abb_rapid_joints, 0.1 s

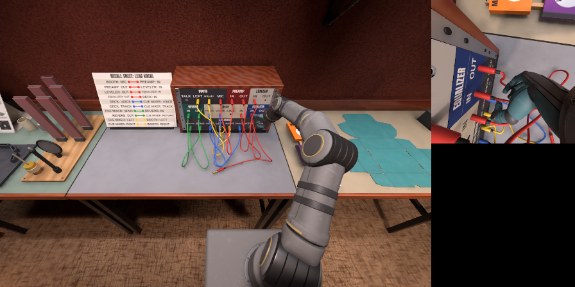R joints 31 51 32 69 -6 43 115, 669 -35 142, 62 66 -43, -13 -45 -88, 14, tips 14 21 91, 14 58 92, 5 37 64. Torso joints 561. Base. Head 0 49. Camera 19 158 710, 66 0 -75, 0 -100 0
MoveAbsJ [31.1,50.7,32.5,69.1,-6.2,43.5,114.7], vmax, fine, tool0;
g_MoveTo 13.9;
Set_thumb [14.0,20.8,90.7];
Set_index [14.1,57.8,91.6];
Set_middle [5.2,36.8,63.5];
Set_torso [560.9];
Set_base [0.0,0.0,0.0];
Set_head [-0.1,48.8];

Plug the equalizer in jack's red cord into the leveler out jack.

MoveAbsJ [38.6,42.7,35.2,78.9,-3.2,43.2,111.3], vmax, fine, tool0;
g_MoveTo 13.6;
Set_thumb [13.9,20.9,90.7];
Set_index [13.7,58.0,92.0];
Set_middle [5.1,36.2,63.2];
